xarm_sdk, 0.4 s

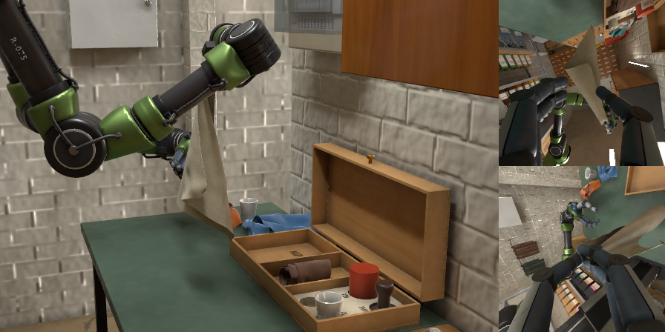R 517 -112 452, -3 80 -60, 2 -60 -80, 0, tips 0 -3 144, 12 2 146, -12 2 147. L 538 83 231, -20 -96 -21, 88 -27 40, 41, tips 0 30 146, 12 -28 146, -12 -28 147. Base. Camera 109 -1396 586, 35 91 -23, 93 -36 0
right.set_servo_cartesian([517.0, -111.7, 452.4, -127.2, 0.2, 1.9])
right.set_gripper_position(0)
right.move_thumb(0.0, -2.8, 144.2)
right.move_index(11.5, 1.8, 146.0)
right.move_middle(-11.5, 1.9, 147.1)
left.set_servo_cartesian([537.8, 82.8, 231.4, 117.5, 63.5, 13.1])
left.set_gripper_position(275)
left.move_thumb(0.0, 29.6, 145.6)
left.move_index(11.5, -28.1, 146.4)
left.move_middle(-11.5, -28.4, 146.8)
base.move(0.0, 0.0, 0.0)

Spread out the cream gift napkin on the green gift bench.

right.set_servo_cartesian([517.1, -111.7, 452.4, -127.2, 0.2, 1.9])
right.move_thumb(0.0, 20.0, 130.2)
right.move_index(11.5, -15.7, 136.3)
right.move_middle(-11.5, -18.5, 135.6)
left.set_servo_cartesian([537.9, 82.8, 231.3, 117.5, 63.5, 13.1])
left.set_gripper_position(276)
left.move_thumb(0.0, 30.3, 145.5)
left.move_index(11.5, -28.4, 146.5)
left.move_middle(-11.5, -28.8, 146.9)
base.move(0.0, -0.1, 0.0)
